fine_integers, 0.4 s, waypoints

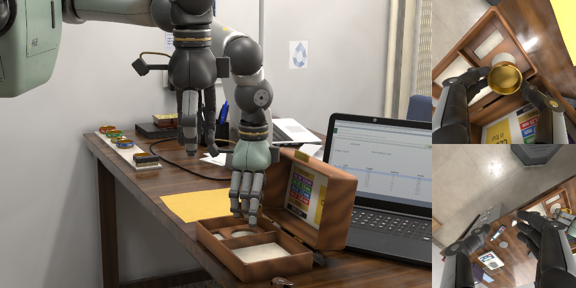R 496 -364 282, 0 -1 -100, 0 100 -1, 46, tips 0 -33 145, 23 31 146, 0 31 146, -23 31 146. L 586 -94 76, 0 1 -100, 26 96 1, 50, tips 0 35 145, 23 -32 146, 0 -32 147, -23 -78 145. Base. Camera 610 -1379 529, -7 97 -24, 100 8 0
49583,-36410,28152,-10,31390,-80,4636,0,-3297,14465,2303,3109,14638,0,3109,14638,-2303,3109,14638,58589,-9437,7565,4191,31123,84,4977,0,3520,14485,2303,-3165,14647,0,-3227,14653,-2303,-7823,14530,0,0,0

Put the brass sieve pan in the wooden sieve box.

49591,-36404,28152,-12,31391,-70,4606,0,-3309,14457,2303,3125,14713,0,3125,14713,-2303,3126,14713,57981,-9434,5286,3933,30178,-112,3479,0,2570,14304,2303,-2488,14526,0,-2424,14536,-2303,-7812,14538,11,4,0
